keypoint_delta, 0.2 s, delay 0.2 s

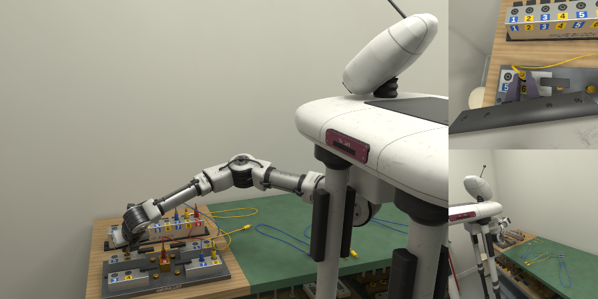R -346 688 1151, -34 75 56, 86 1 51, 13. Base. Camera 774, -1 29 96, 100 2 0

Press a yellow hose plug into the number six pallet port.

R500511500511502506489501493 B500500500
